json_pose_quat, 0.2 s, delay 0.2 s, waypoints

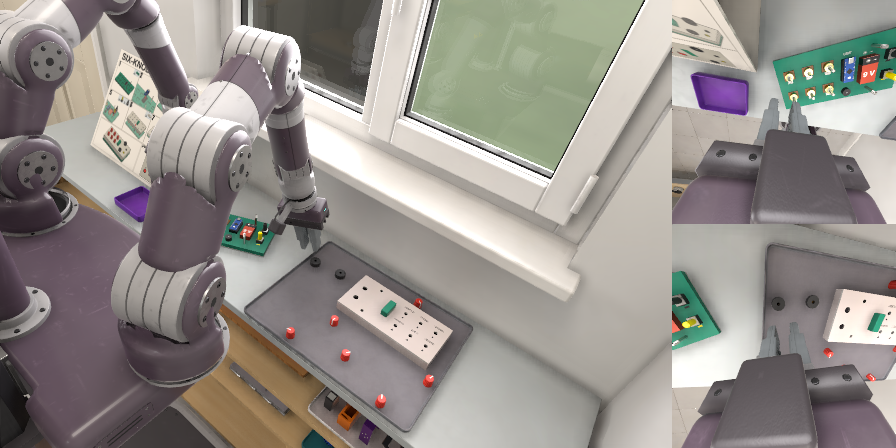R 473 -89 840, 22 -13 -97, 30 -93 20, 18. L 402 245 860, 0 0 -100, 0 -100 0, 18. Base. Camera -137 -519 1507, 66 41 -63, 60 -79 13
{"right": {"position": [0.473, -0.089, 0.840], "rotation": [0.084, 0.978, 0.164, 0.100], "gripper": 0.018}, "left": {"position": [0.402, 0.245, 0.860], "rotation": [0.000, 1.000, 0.001, 0.001], "gripper": 0.018}, "base": [0.000, 0.000, 0.000]}

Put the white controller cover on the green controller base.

{"right": {"position": [0.482, -0.197, 0.835], "rotation": [0.058, 0.890, 0.451, 0.035]}, "left": {"rotation": [-0.001, 1.000, 0.001, 0.002]}, "base": [0.000, -0.001, 0.000]}
